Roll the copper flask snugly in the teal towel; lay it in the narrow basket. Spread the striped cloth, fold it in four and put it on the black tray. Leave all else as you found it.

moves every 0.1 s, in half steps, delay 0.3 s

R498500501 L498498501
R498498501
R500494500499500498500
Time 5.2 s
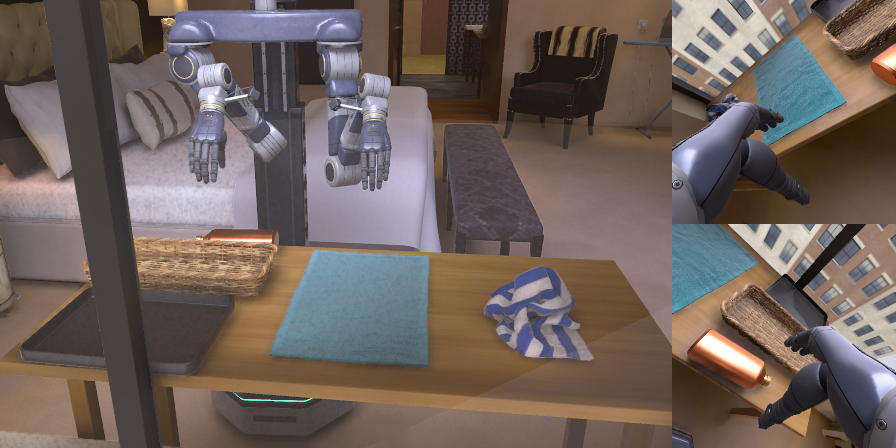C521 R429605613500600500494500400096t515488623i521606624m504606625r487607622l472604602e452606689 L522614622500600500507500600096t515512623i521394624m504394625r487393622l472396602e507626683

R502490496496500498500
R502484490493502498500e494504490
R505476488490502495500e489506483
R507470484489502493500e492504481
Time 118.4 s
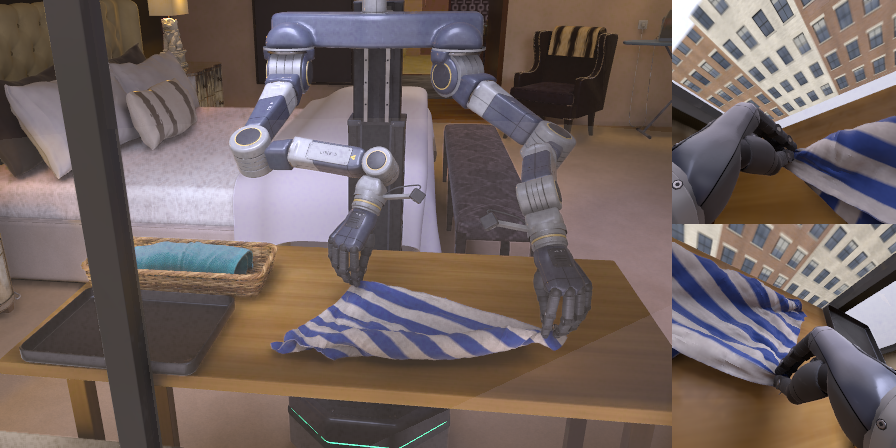C521 R511637530499600497445497417000t515538623i518552626m505550625r488547622l472549609e455586588 L590635475498599487489512599000t514460624i524452625m504450626r487453621l472451609e618585582

R474410470491488502500e474456491 L497412508494494500500
R473408468491488502500i501482492e475456492 L497410508493494501500
R474406467491486502500e476454494 L494410508491492502500e512464498
R473406465491486502500e478454495 L494412508491492502500e509462495
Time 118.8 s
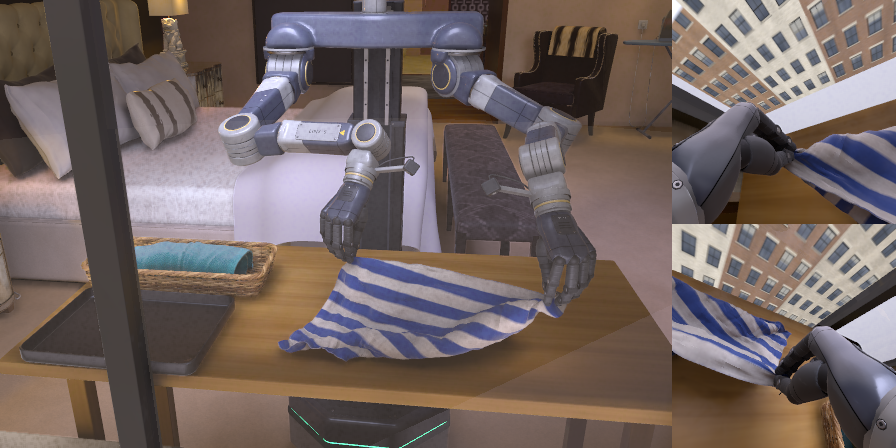C521 R507621524498600493451494413000t515538623i518552626m505550625r488547622l472549609e450579586 L589619476499600493486507599000t514460624i523452625m504450626r487453621l472451609e618575578

R472408464490486503500e479456497 L494410508491494502500e507464496
R472412461488486505500i496483493e479458500 L492414509490492503500e506470498
R469416458487484503500e480460501 L491418511487490503500e504474499
R466420450485482505500 L486424512485490505500e504476499
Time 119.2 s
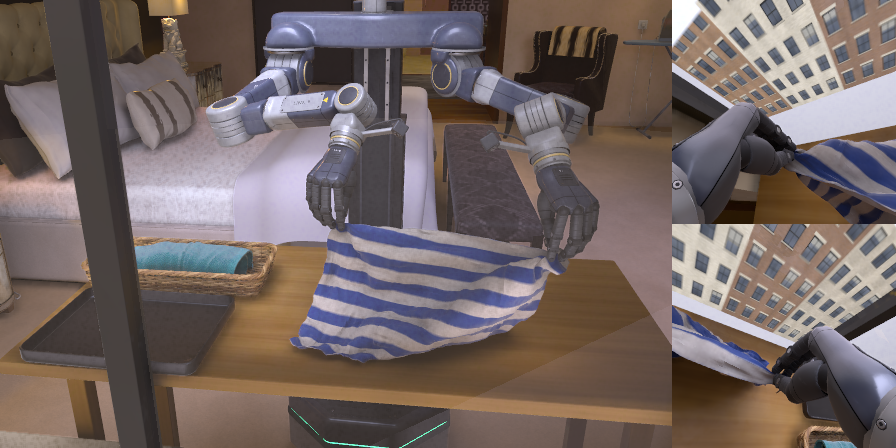C521 R501600516497599487460487409000t516539623i523551625m505550625r488547622l472549609e445569584 L588599477498599486480513597000t514460624i523452625m504450626r487453621l472451609e622568578

R465426446482480507500t503527488i497483492m500491496 L485430513484490506500
R469434448484482509500 L486436512484490506500
R471442454487484506500i497483492 L489444512485492505500
R480458467490488503500m499490495 L491460511491494502500
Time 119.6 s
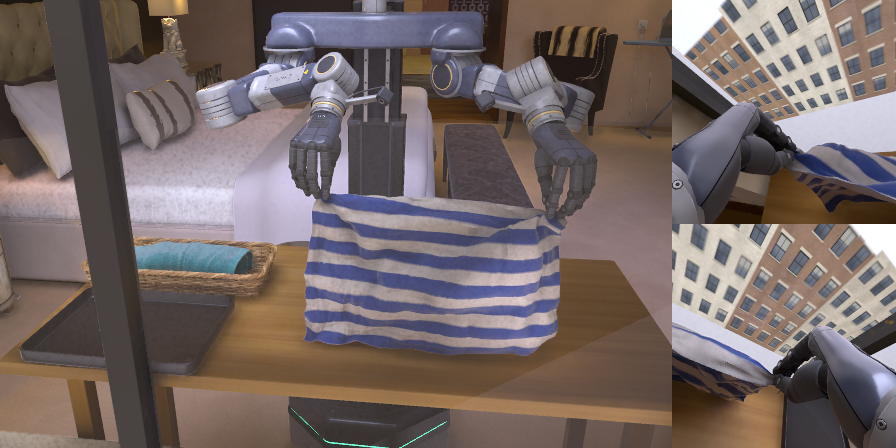C521 R494582505496597476473476407000t515539623i521550626m505549625r488547622l472549609e440560585 L586582478496597476473522594000t514460624i523452625m504450626r487453621l472451609e624561578

R487474482491492502500t502527487m499489495 L492474506494496502500
R494486492i496482492 L495486504496498501500
Rt503528487
Ri496481491
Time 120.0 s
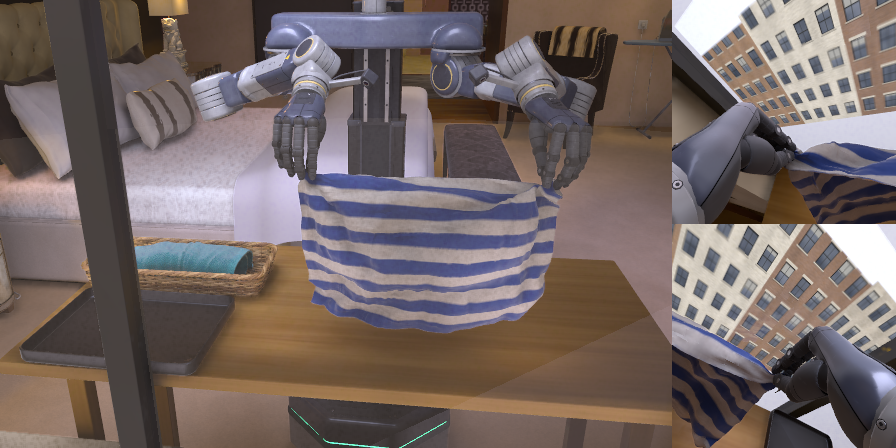C521 R489571495495594468485467407000t516540623i523550626m504549626r488547622l472549609e438555586 L584571480495594467467529590000t514460624i523452625m504450626r487453621l472451609e625559579

hold
hold
hold
hold
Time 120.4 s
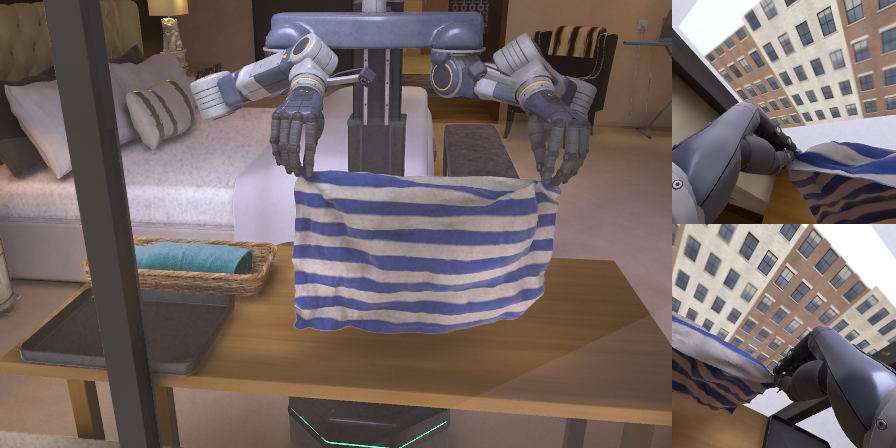C521 R489570494495594466486466407000t515540624i522550626m502548626r488547622l472549609e437555586 L584570480495594466466530589000t514460624i523452625m504450626r487453621l472451609e625559579

R498500504
hold
hold
hold
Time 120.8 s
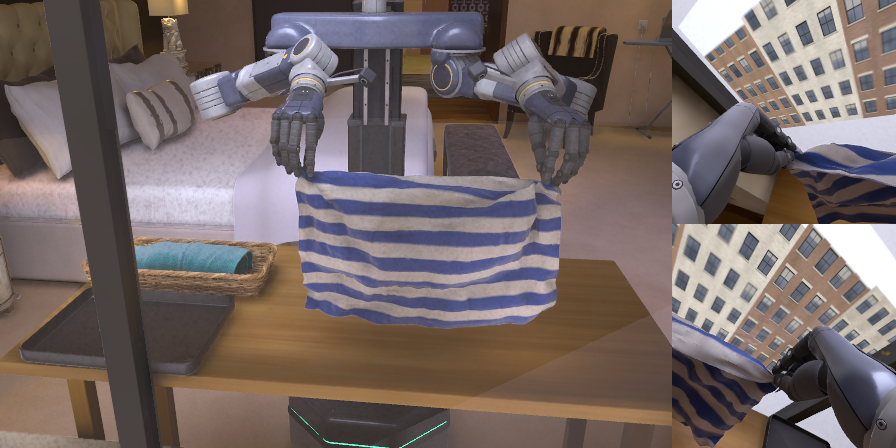C521 R489570494495594466486466407000t515540624i523550626m502548626r488547622l472549609e437555586 L584570480495594466466530589000t514460624i523452625m504450626r487453621l472451609e625559579

hold
hold
hold
hold
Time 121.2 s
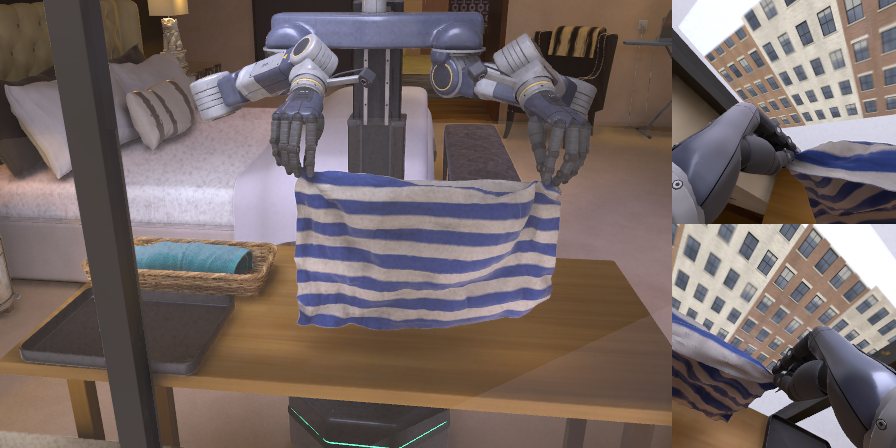C521 R489570494495594466486466407000t515540624i523550626m502548626r488547622l472549609e437555586 L584570480495594466466530589000t514460624i523452625m504450626r487453621l472451609e625559579

hold
hold
hold
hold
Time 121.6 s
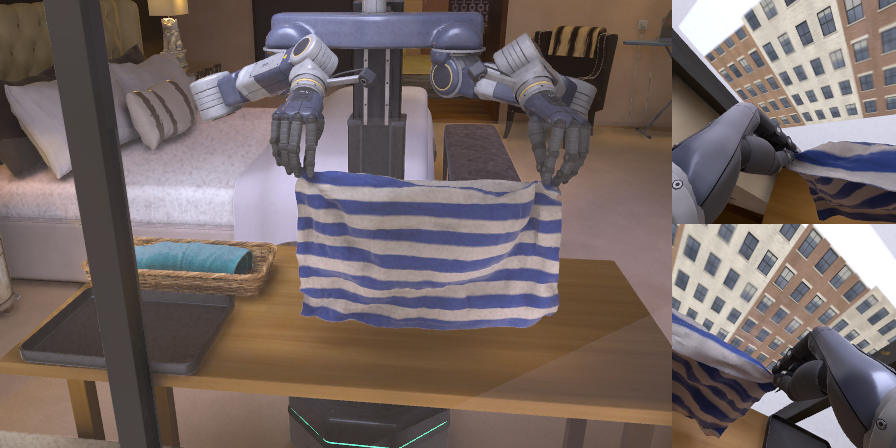C521 R489570494495594466486466407000t515540624i523550626m502548626r488547622l472549609e437555586 L584570480495594466466530589000t514460624i523452625m504450626r487453621l472451609e625559579

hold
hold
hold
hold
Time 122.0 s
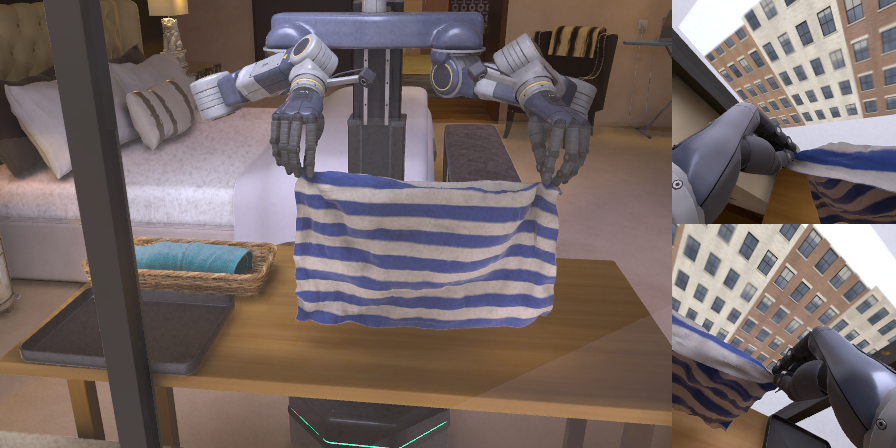C521 R489570494495594466486466407000t515540624i523550626m502548626r488547622l472549609e437555586 L584570480495594466466530589000t514460624i523452625m504450626r487453621l472451609e625559579

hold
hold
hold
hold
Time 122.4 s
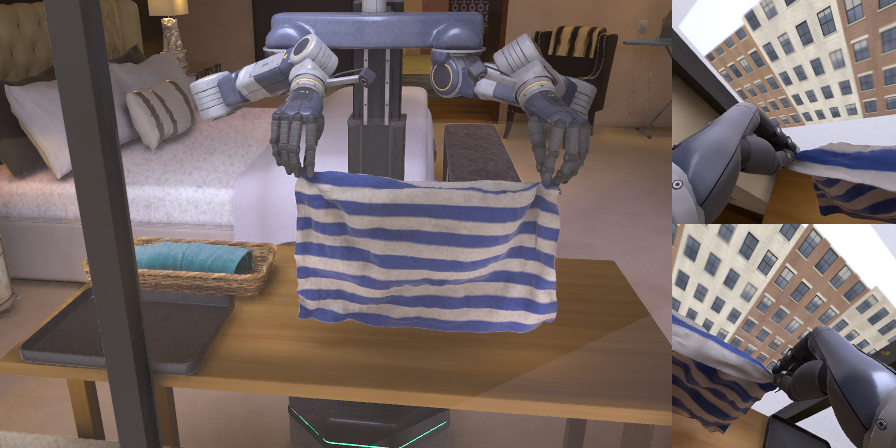C521 R489570494495594466486466407000t515540624i523550626m502548626r488547622l472549609e437555586 L584570480495594466466530589000t514460624i523452625m504450626r487453621l472451609e625559579

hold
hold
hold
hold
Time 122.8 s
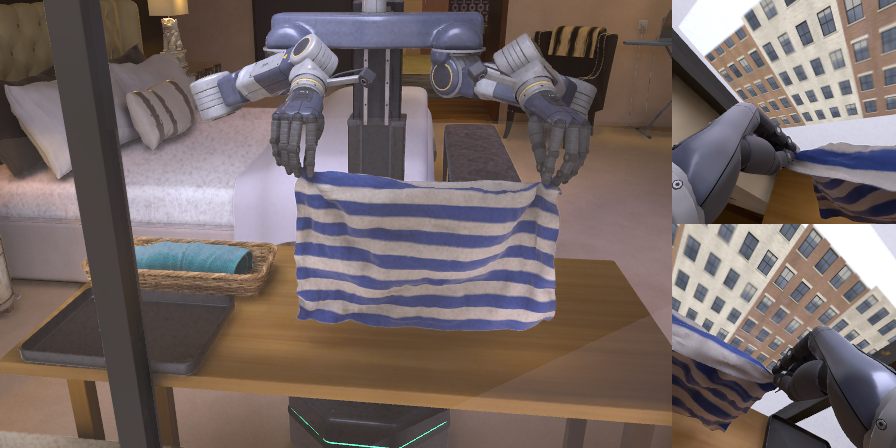C521 R489570494495594466486466407000t515540624i523550626m502548626r488547622l472549609e437555586 L584570480495594466466530589000t514460624i523452625m504450626r487453621l472451609e625559579

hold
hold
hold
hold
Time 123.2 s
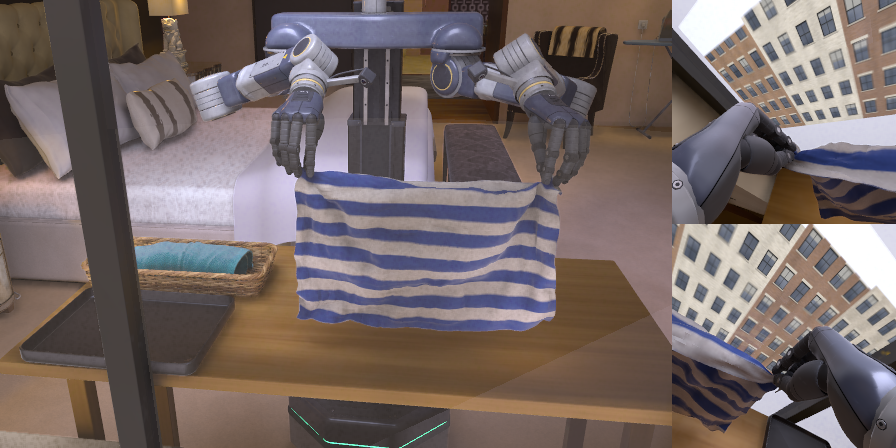C521 R489570494495594466486466407000t515540624i523550626m502548626r488547622l472549609e437555586 L584570480495594466466530589000t514460624i523452625m504450626r487453621l472451609e625559579

R499510511e493498504 L499508511
R500522521e487506509 L503522521e511508509
R500536537e485524510 L506538537502500499500
R503552553503500500500e477534517 L509550553503500500500
R506562569507500499500 L510560567506500500500
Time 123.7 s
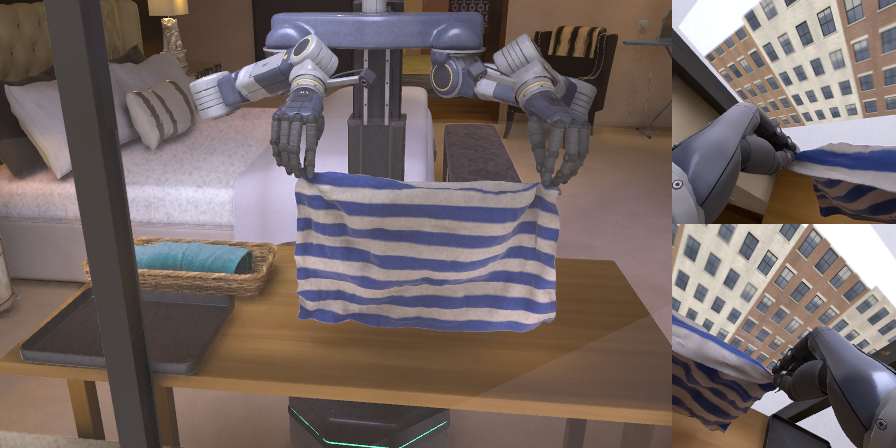C521 R489571495495594466486466407000t515540624i523550626m502548626r488547622l472549609e436555586 L584571480495594466466530589000t514460624i523452625m504450626r487453621l472451609e625560579

R509562579509500498500 L512560576507500499500
R510560583510500499500 L512560582509500498500
R510560583512500498500e483530520 L510560583512500498500e523532549
R509564579514500498500 L509562579514500498500e522526547
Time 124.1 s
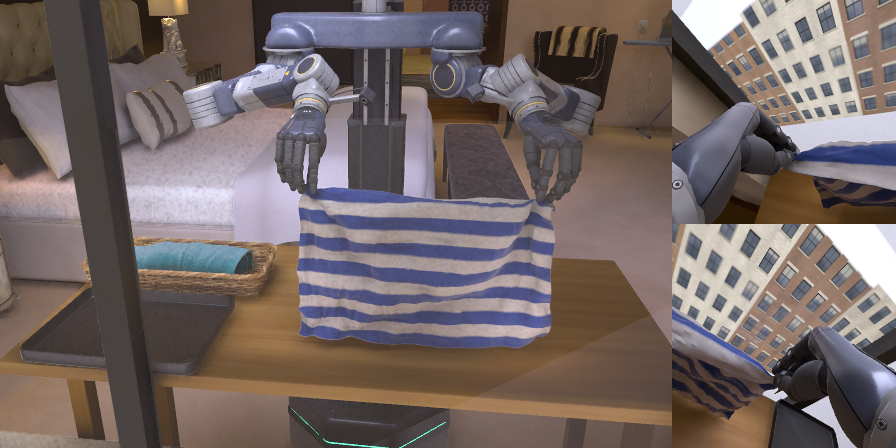C521 R490582506495595468485468406000t515540624i523550626m502548626r488547622l472549609e432561590 L586582491495595468466528590000t514460624i523452625m504450626r487453621l472451609e632566587

R508568574514500498500 L510566576516500497500e515532545
R508572572514500498500 L510572573516500497500e512532545
R509574569517500499500 L509574569516500497500e511530546
R509574569517500499500 L509574569517500499500t504471486e508530546
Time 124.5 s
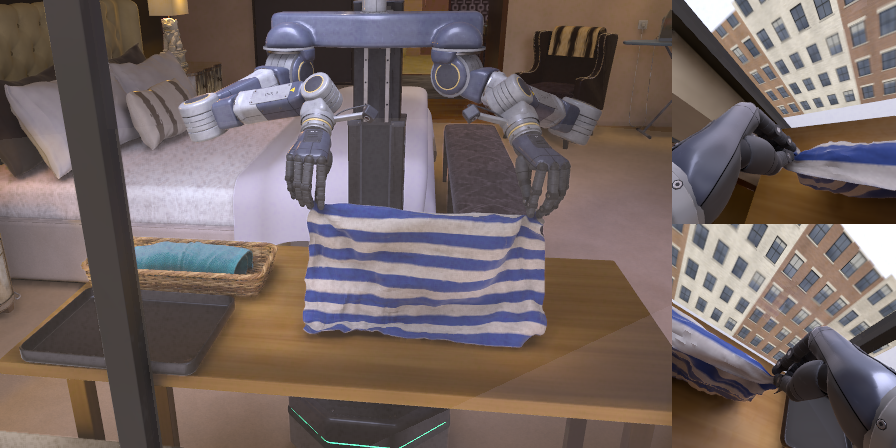C521 R492596524496597476485476404000t515540624i523550626m502548626r488547622l472549609e428569595 L589596509496597475466522592000t514460624i523452625m504450626r487453621l472451609e638574598

R510574570519500497500 L509574569519500497500e505530546
R508572572520500496500 L508572572520500496500e505522543
R508570572521500497500 L510570573521500497500e505516543
R510570573521500497500 L510568573523500496500e505514540
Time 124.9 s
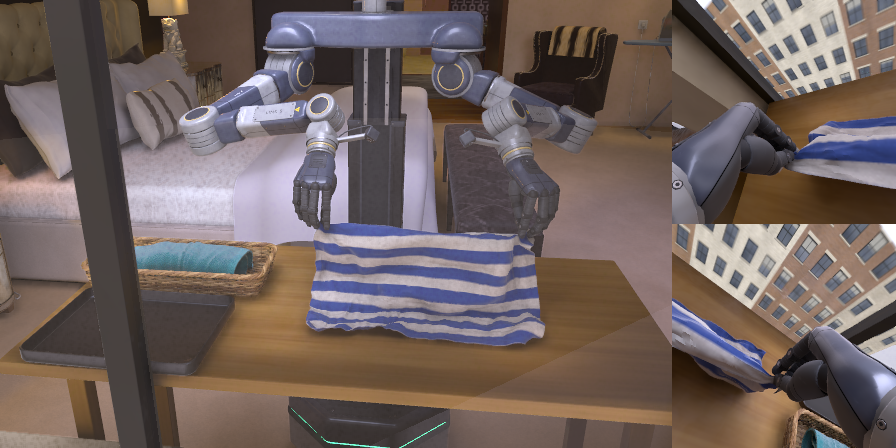C521 R495613539498599487485487402000t515541623i523550626m502548626r488547622l472549609e426578599 L591613525498599487467511594000t514460624i523451625m504450626r487453621l472451609e640582609

R510568573523500496500 L510568573525500495500e503512534
R509566569524500498500 L509566569524500498500e500510531
R507564560523500496500 L508564562521500497500
R505558546519500497500 L506556547519500497500
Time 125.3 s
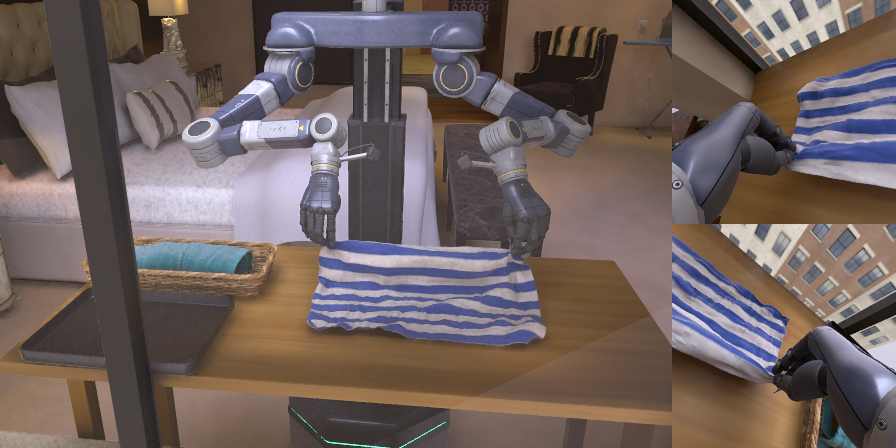C521 R497629556500600503485503401000t515541623i523551626m502548626r488547622l472549609e426586604 L594629541500600503467497594000t514459624i523451625m504450626r487453621l472451609e641586620

R504548533514500498500 L503548531516500497500
R501534520510500499500 L501534517
R499522508 L499520508504500499500
R498510504502500499500 L500508506
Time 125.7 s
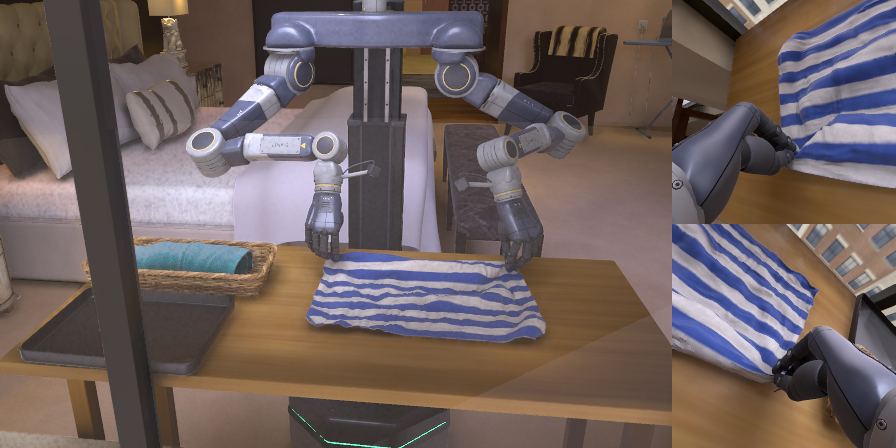C521 R499643569503598519485519403000t515541623i523551626m502548626r488547622l472549609e427593610 L596643555503598519467483593000t514459624i523451625m504450626r487453621l472451609e641589626

hold
hold
hold
hold
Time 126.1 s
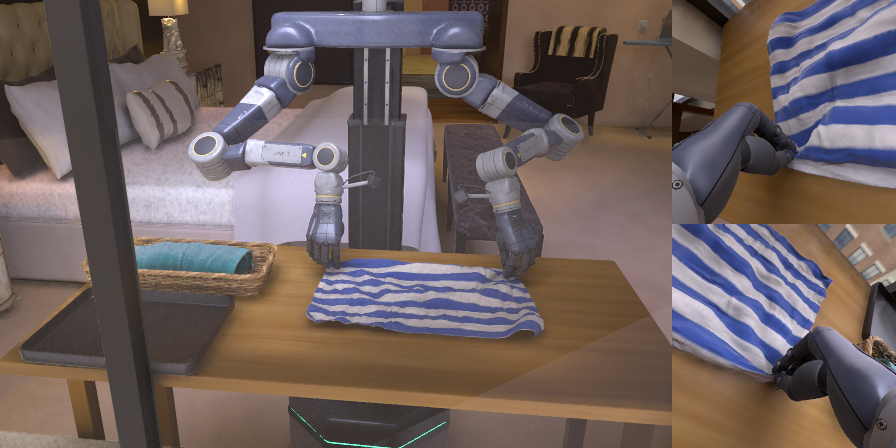C521 R500648572504597524485524404000t515541623i523551626m502548626r488547622l472549609e427596612 L596648557503597524466479592000t514459624i523451625m504450626r487453621l472451609e640590627

hold
R500498500
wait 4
Rr500501500 Lt504472487
Rt502516493i497491496m502498497r499508501l498506501 Lt503483493i498506497m500502498r500493501l498494501
Rt500494500i499510500m501513500r498515501l498517501 Lt501505499i500489501m500488500r499483501l498481502
Rt500479501i500522500m500521500r499526501l500524501 Lt501521500i499480500m500477500r500475501l500474500
Rt500475501i499521499m501522500r500519499l502522499 Lt501525500i498475499m500480499r500482500
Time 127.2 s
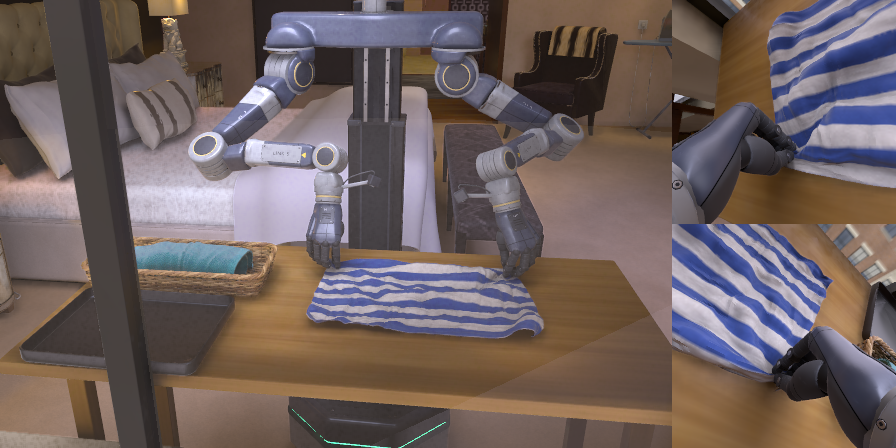C521 R500648572504597524485524404000t515541623i523551626m502548626r488547622l472549609e427596612 L596648557503597524466479592000t514459624i523451625m504450626r487453621l472451609e640590627

Rt500480501i499517499r502511499l503510499 Lm500485499r501491499l502490499
Rt500492500i499507499m502508499r501506499l501506499 Lt500508500i499491500r501494499l501495499
Ri500502500m501504500 Lm500497500
Lr500496500
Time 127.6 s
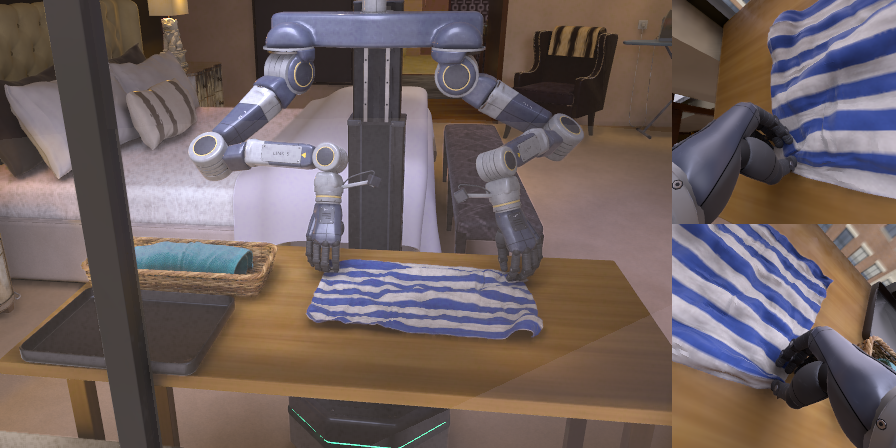C521 R500648572504597524485524404027t515526624i522569626m503567626r486570623l471571610e427596612 L596648557503597524466479592027t515474624i522433626m504431626r487431623l471427610e640590627

Rt500501500
hold
R500492503 L501492502
R498482504 L503482503
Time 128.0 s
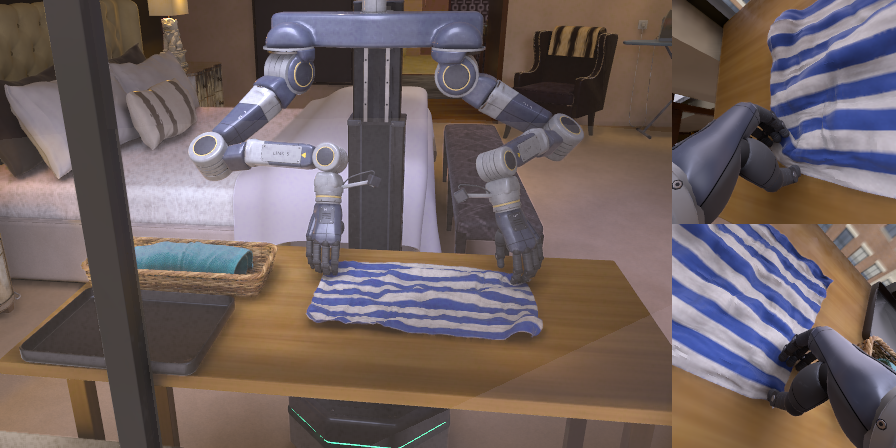C521 R500648572504597524485524404043t515518624i521575625m504575625r487576622l472577609e427596612 L596648557503597524466479592043t515482624i521424625m504424625r488425622l472422609e640590627

R494468505e492484491 L504468505500502500500
R490456506498498501500 L508456503500504500500e516474500
R485450505496498501500 L513448500496510501500
R482448500493498501500 L517448496493516504500
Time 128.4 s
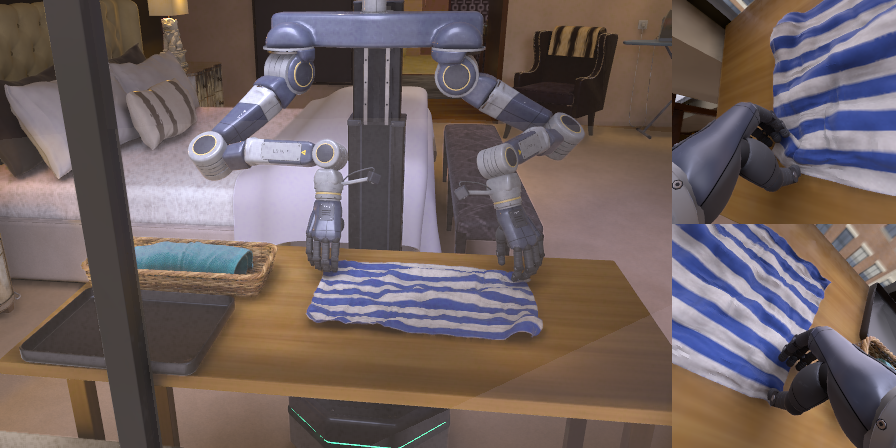C521 R500646572504597524485524404042t515518624i521575625m504575625r487576622l472577609e427595611 L596646557503597524467479592043t515482624i521424626m504424625r487424622l472422609e641590627

R473450496490496501500 L521450490491524505500
R471454493487496500500 L524454488488528505500
R469456492487496500500 L524456485488530505500
R469458492488496502500 L525456484488532505500
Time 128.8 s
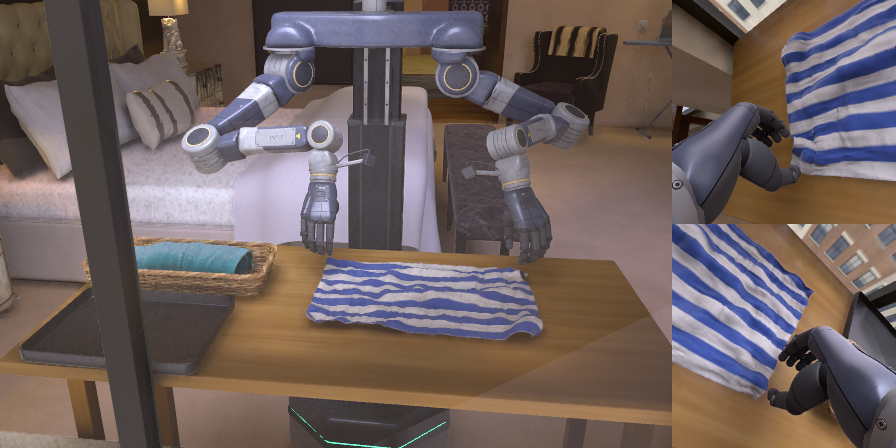C521 R496635572503598520487520403042t515518624i521575625m504575625r487576622l472577609e424591610 L600635556504598520476482595043t515482624i521424626m504424625r487424622l472422609e644584630

R468458490486494502500e472472516 L527456482487532506500
R469458492486494502500 L525458484487530506500
R471460493488496502500 L524460485488528505500e507474523
R475466495490498501500 L521464487490526506500e504478517
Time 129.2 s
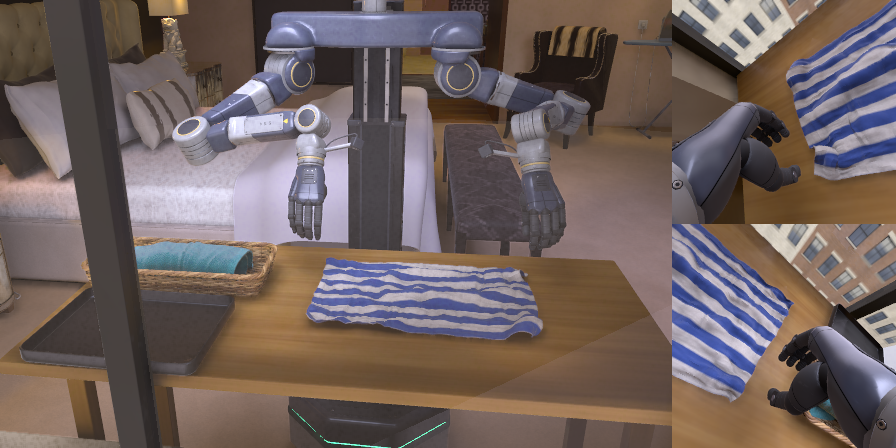C521 R489625569501599510490510401042t515518624i521575625m504575625r487576622l472577609e418587614 L605625552504599510500490599043t515482624i521424626m504424625r487424622l472422609e647577638

R482476497493498501500 L516474491493518504500
R490486498496498501500 L509484495496510501500
R494492500497498500500
L500498500498502501500
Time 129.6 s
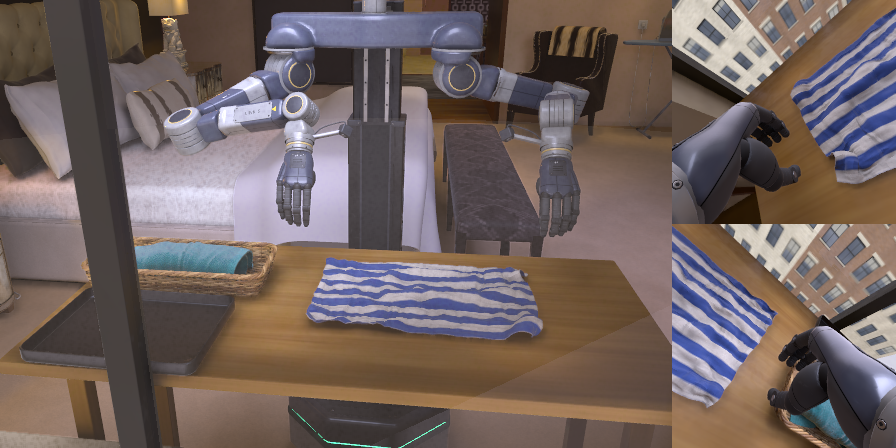C521 R483617567500600501493501400042t515518624i521575625m504575625r487576622l472577609e412582618 L610617548500600502520498598043t515482624i521424626m504424625r487424622l472422609e648571644

hold
L500498503
R500502500 L498500501
R505510493500502500500 L493508495
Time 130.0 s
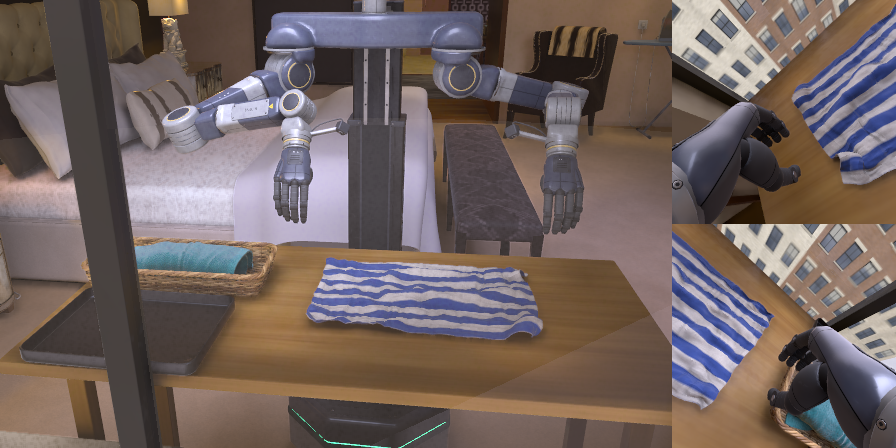C521 R482616567500600500494500400042t515518624i521575625m504575625r487576622l472577609e411581620 L611616547500600500524500597043t515482624i521424626m504424625r487424622l472422609e648571644

R511520482 L485520489500498500500
R521536469500504500500 L475536477500496500500
R530552456497506500500 L465552465499494498500
R537564445497506500500e543524461 L458564454497492500500
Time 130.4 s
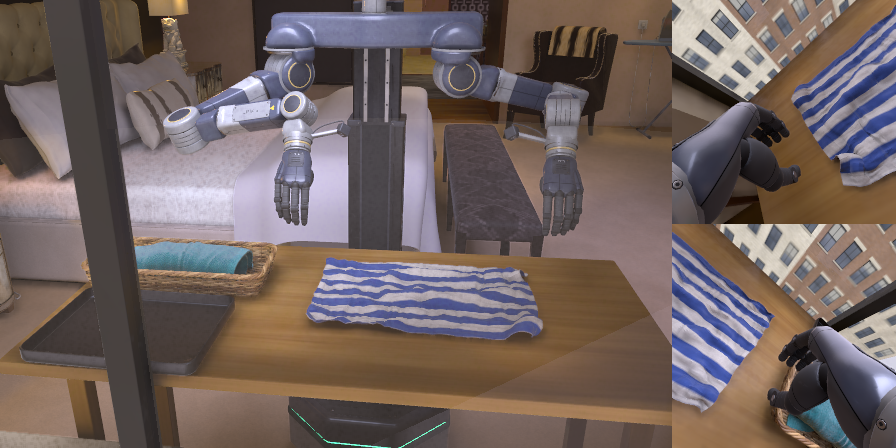C521 R483617566500600500493500400042t515518624i521575625m504575625r487576622l472577609e412581619 L610617546500600500524500597043t515482624i521424626m504424625r487424622l472422609e648572644

R539568441497506500500e547522460 L455568454497492500500
R537568445497506500500e548524464 L458568457497494500500
R534566453497506500500e545524472 L463564463497496500500
R522558468 L474556475498496501500
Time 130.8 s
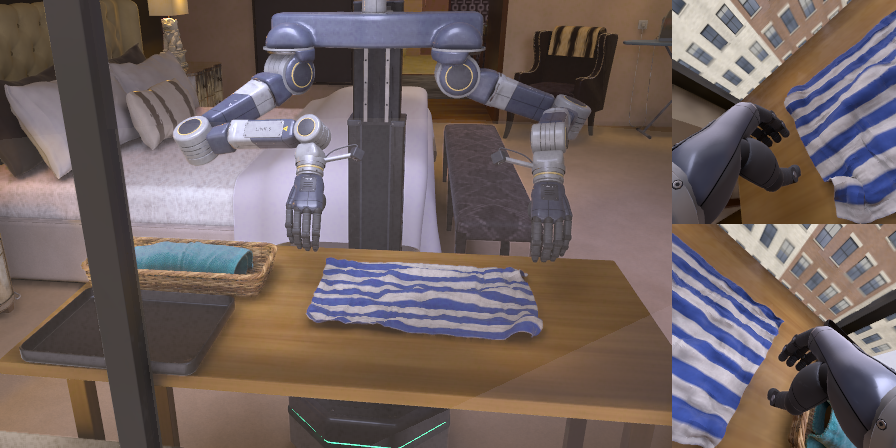C521 R490630555500600499489499401042t515518624i521575625m504575625r487576622l472577609e419586612 L602630538500600499519501598043t515482624i521424626m504424625r487424622l472422609e646579634

R513550481499502498500 L483550486
R505542493 L490542495
R500534500 L497534500499500498500e492512497
R497524503 L500522503
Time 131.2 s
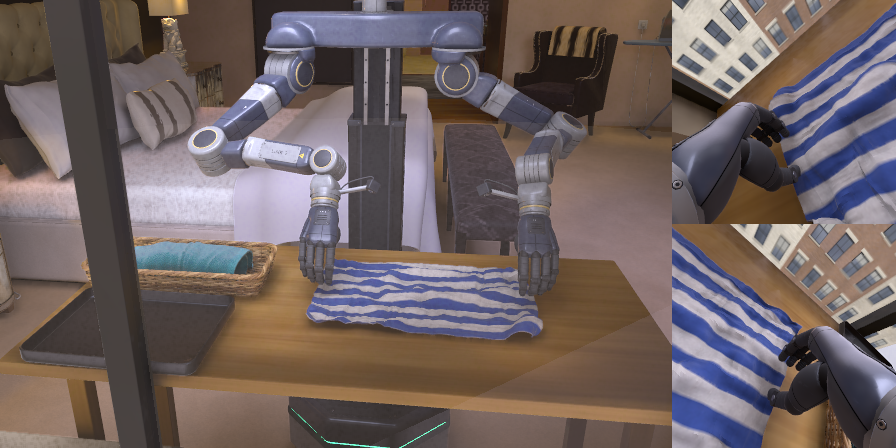C521 R497644545499600499486498401042t515518624i521575625m504576625r487576622l472577609e428591606 L596644530499600499515501599043t515482624i521424626m504424625r487424622l472422609e641588625

R498514501 L500512503
R498506501 L500506503
hold
Lt500500501
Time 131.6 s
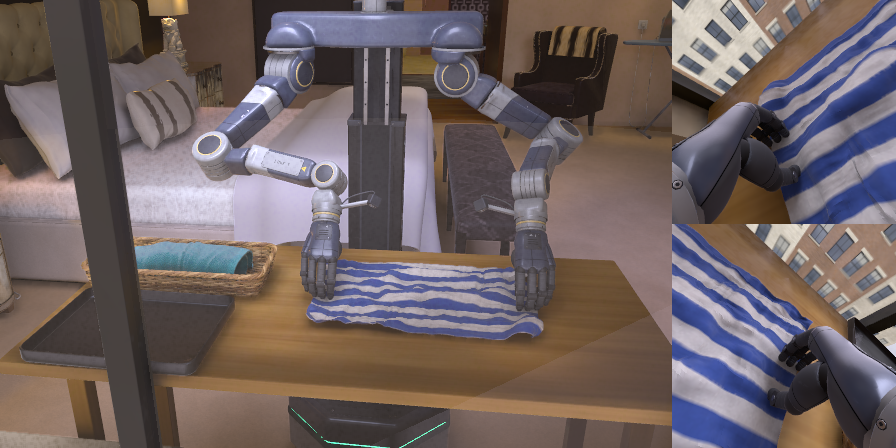C521 R497651544500600498485498401042t515518624i521575625m504575625r487576622l472577609e430594607 L595651529500600498515502599043t515482624i521424626m504424625r487424622l472422609e639592624

hold
hold
Rt500500501
Rt500504501i500495500m500495500r500495500l501496500 Lt500495500i500505500m500504500r500505500l500505500
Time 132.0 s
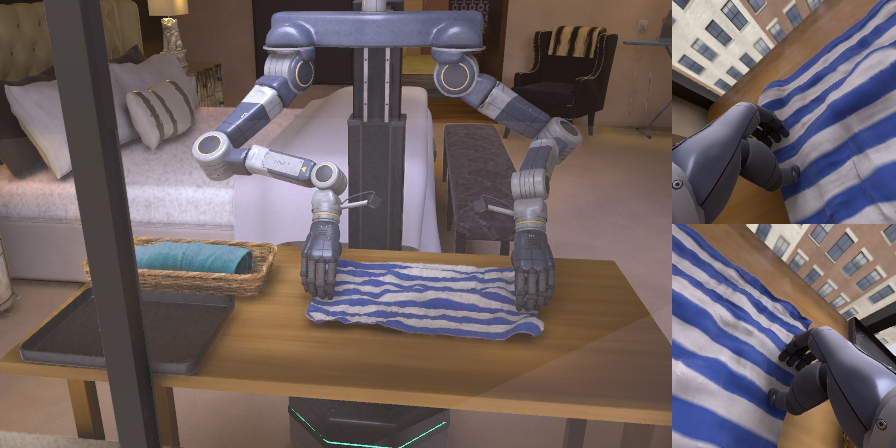C521 R497651544500600498485498401042t515518624i521575625m504576625r487576622l472577609e430595607 L595651530500600498515502599043t515482624i521424626m504424625r487424622l472422609e639592624

Rt500504500
Rt500505500i500495500m500495500r500495500l500496500 Lt500494500i500506500m500504500r500505500l500505500
Rt500506500i500495500m500495500r500495500l500496500 Lt500494500i500506500m500504501r500505500l500505500
Ri500495500m500495500r500495500l500496500 Li500506500m500504501r500505500l500505500
Rt500506500i500495500m500495500r500495500l500495500 Lt500493499i500506500m500505500r500505500l500505500
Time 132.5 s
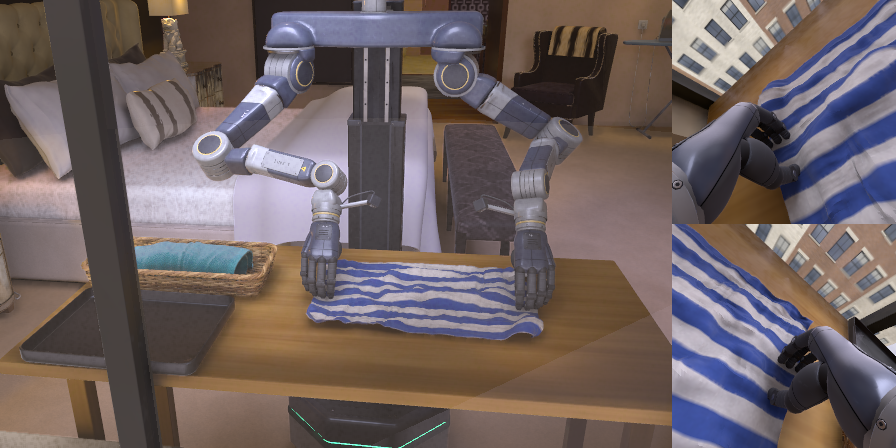C521 R497650545500600499485499401037t515520625i521571625m504571625r487571622l473574609e430594607 L595650530500600499515501599038t515481625i521429626m504428625r487429622l472426609e639592624

Rt500507500i500495500m500494500r500495500l500495500 Lt501492500i500506500m500506500r500505500l500505500
Ri500495500m500494500r500495500l500495500 Li500506500m500506500r500505500l500505500
Rt500508500i500495500m500494500r500495500l500494500 Lt501493500i500506500m500506500r500505500l500505500
Rt500508499i500495500m500494500r500495500l500494500 Lt501491499i500506500m500506500r500506500l500505500
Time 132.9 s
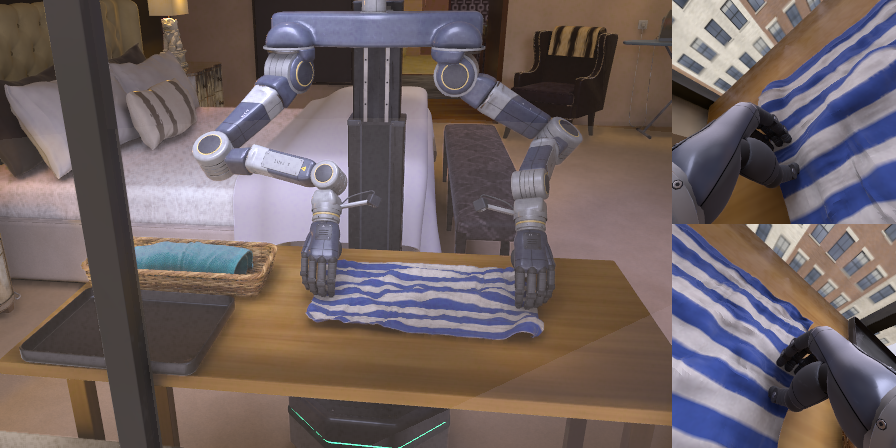C521 R497650545500600499485499401028t515522625i521565625m504566626r487566622l472569610e430594607 L595650530500600499515501599029t514478625i521436626m504433626r487434622l472432609e639592624

Rt500508499i500495500m500494500r500495500l500494500 Lt501490499i500506500m500506500r500505500l500505500
Rt500508499i500494500m500494500r500495500l500494500 Li500506500m500506500r500506500l500505500
Ri500494500m500494500r500495500l500494500 Lt500492499i500507499m500506499r500506500l500505500
Rt500506500i500494500m500494500r500495500l500494500 Lt500492500i500507499m500506500r500506500l501505500
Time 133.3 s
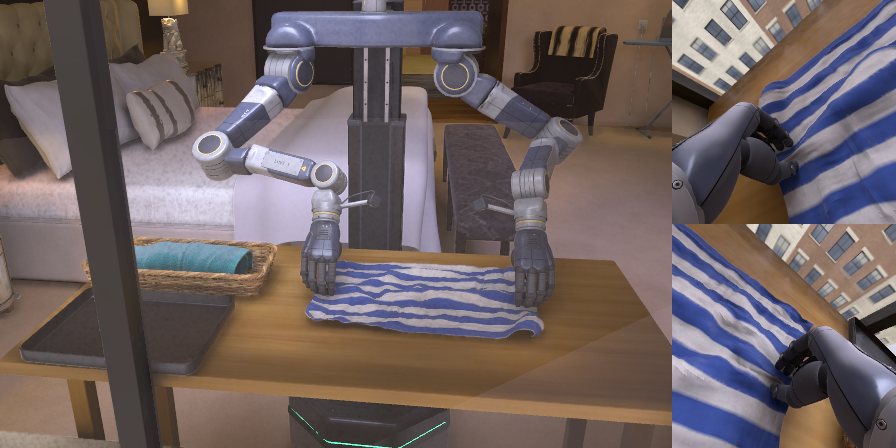C521 R497650545500600499485499401016t515528625i521559626m504558626r487559622l472561610e430594607 L595650530500600499515501599017t515474625i521443626m504440626r487441622l472439609e639592624

Rt500505500i500494500m500494500r500495500l500494500 Li500506499m500506500r500506500l501505500
Rt500506500i500494499m500494500r500494500l501494500 Lt500492499m500505500r500506500l500505500
Rt500506500r500494500 Lt501490498m500506499l500505500
Rt501504499m500499499 Lt501489499l500504500
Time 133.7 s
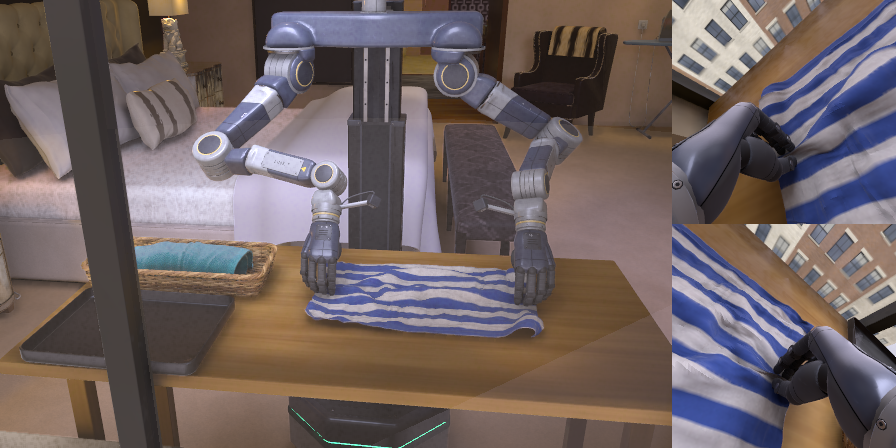C521 R497650544500600498485498401002t515534625i521553626m504551626r487553622l472554610e430594607 L595650530500600498515502599004t515468625i521451625m504447626r487448622l472445609e639592624

Rt502516494i499491496m500495497 Lt501488497i500503499m500502499
Rt503527489i498485493m501492495 Lt502477492i499509496m501505497
Rt504533485i498482491m501490495 Lt504467486i498514493m501509495
Lt504465484i498516492m501510495
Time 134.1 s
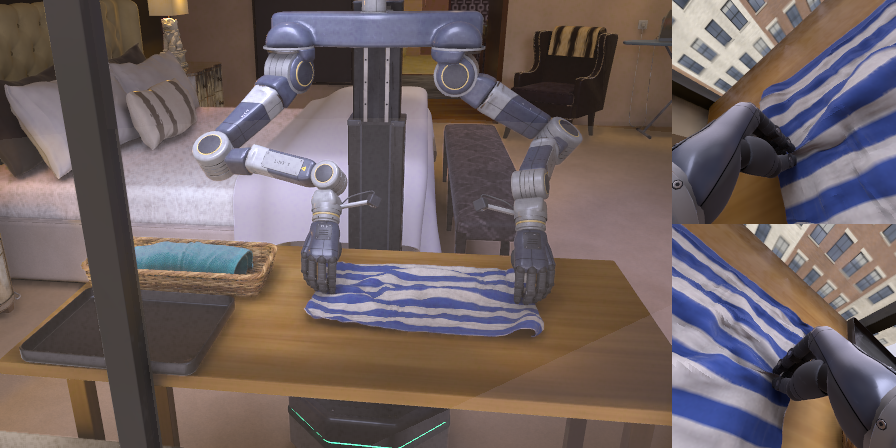C521 R497650544500600498485498401000t515536625i521550626m504548626r487547622l473549610e430594607 L595650530500600498515502599000t514466626i521453625m504451626r487453622l472450609e639592624

Ri496482492
Lt504466485
hold
hold
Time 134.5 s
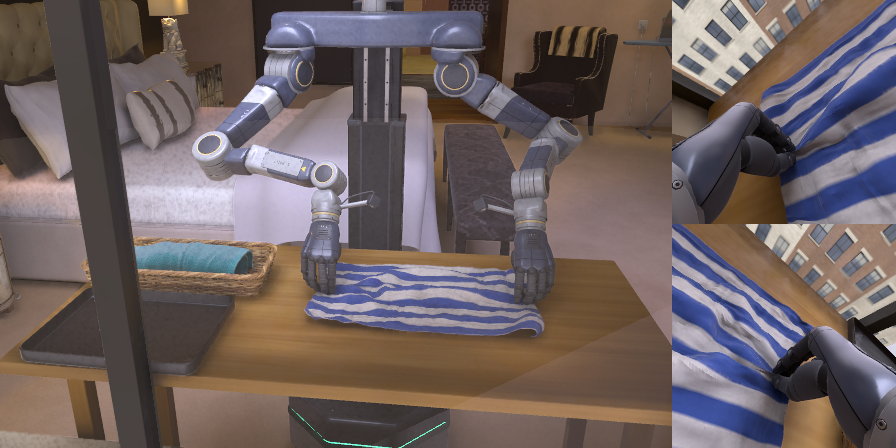C521 R497650544500600498485498401000t516537625i521550625m506548626r487547622l473549610e430594607 L595650530500600498515502599000t515464625i521452625m503452625r487453622l472451609e639592624

R500496503 L501496502
R500486503 L501484502
R500464506502502499500e495482488 L501462504500500500500
R499444514503502500500 L502444512502500499500i499517492
R502430527 L502432527
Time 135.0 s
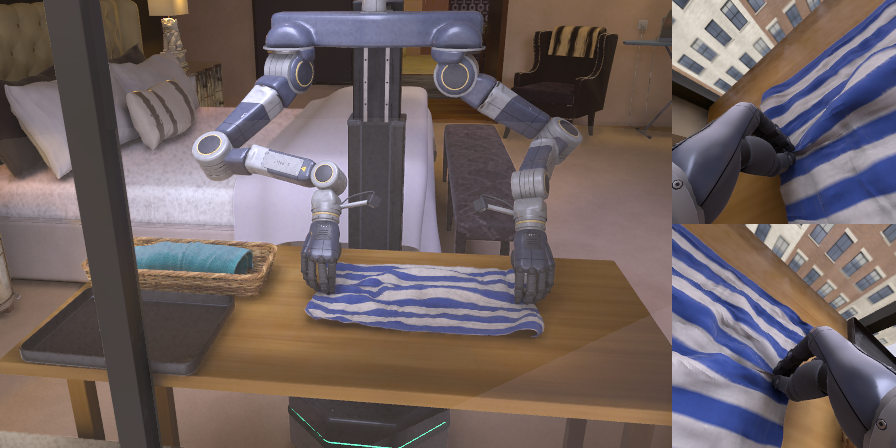C521 R497650544500600498485498401000t516537625i521549625m506548626r487547622l473549610e430594607 L595650530500600499515501599000t515464625i520452625m503452625r487453622l472451609e639592624

R501426538 L502424540e523464520
R502424551e489478493 L504422551501500502500e523460530
R504424560e491476492 L504424560e520462538
R504424563503500500500e495480488 L504424563503500500500
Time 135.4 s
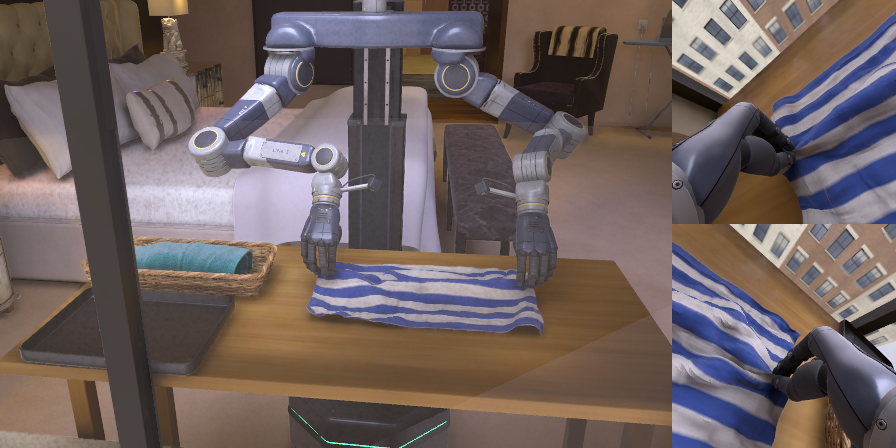C521 R497639547500600500484500401000t516537625i521549625m506548626r487547622l473549610e429591605 L595640532500600499515501599000t515463625i521451625m503453625r487453622l472451609e642587625

R503426566506500500500e501482483 L505426564504500499500
R504432563510500499500e507482481 L504432563509500498500
R501442554514498498500e505472478 L501442554516500497500
R498466528521498497500e496460480 L498466528521500497500
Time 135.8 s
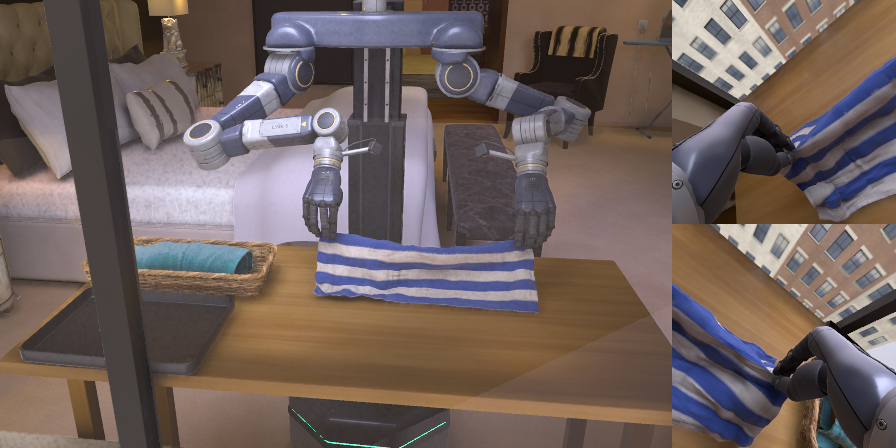C521 R498623559500600500484500401000t516537625i521549625m506548626r487547622l473549610e427586604 L597623544500600500515500599000t515463625i521451625m503453625r487453622l472451609e646579634

R496492498527500495500e487458488 L493490498527500498500
R493518461530500495500e489468493 L491516458529500497500
R488538434529500497500e499488496 L487538432527500495500
R486550422521500497500e509506495 L486550422523500496500
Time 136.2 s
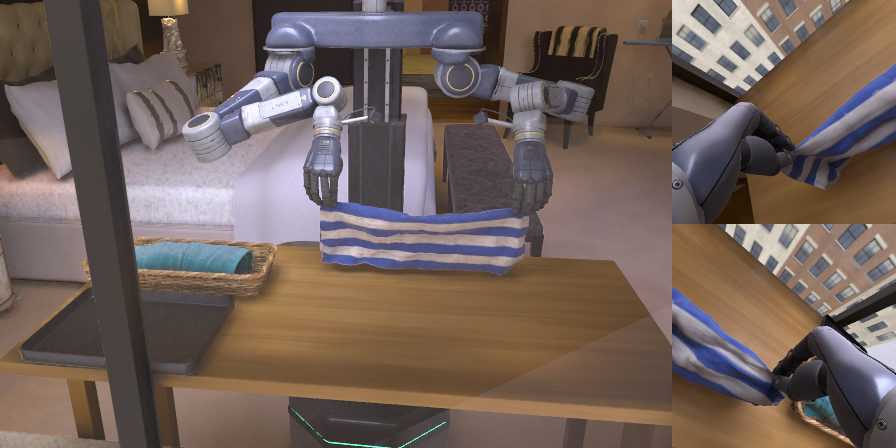C521 R498611570501599510485510402000t516537625i521549625m506548626r487547622l473549610e427580599 L597611555502599510515490598000t515463625i521451625m503453625r487453622l472451609e650569636

R486556422513500497500e513512494 L488554424514500498500
R486560428506500498500e520526496 L489560428507500499500
R487564432502500499500 L488564431
R491568434 L488566434499500498500
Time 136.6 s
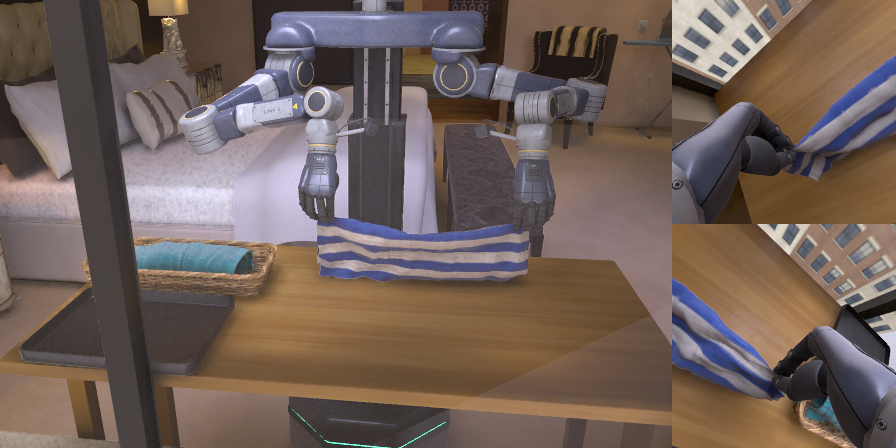C521 R497618558504595530486531406000t516537625i521549625m506548626r487547622l473549610e427576598 L595618543504595530514469594000t515462625i521451625m503453625r487453622l472451609e647565613

R488570434 L490568435
R488566437 L491564437e460526453
R490560442 L492558441e458520454
R493546451 L493546451e462518462
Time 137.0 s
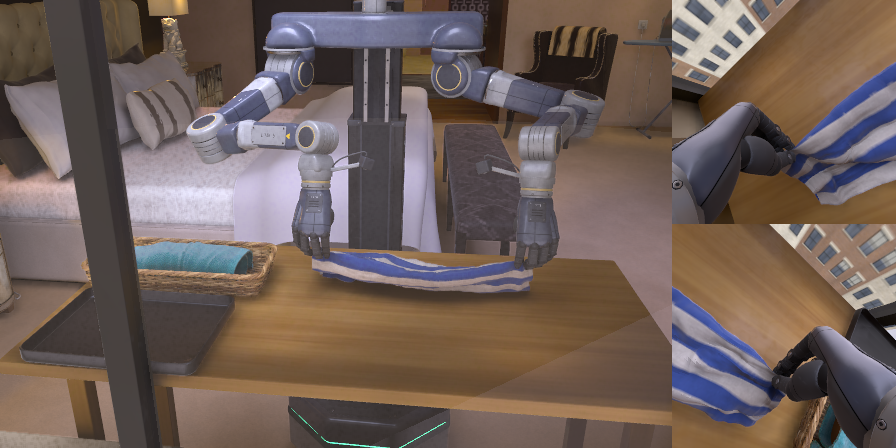C521 R494632542505594534486535407000t516537625i521549625m506548626r487547622l473549610e432581597 L593632527505594535514465593000t515462625i521451625m503453625r487453622l472451609e639571599

R493534461 L493534461e467514468
R495522473 L495520473
R497512484 L495510485
hold
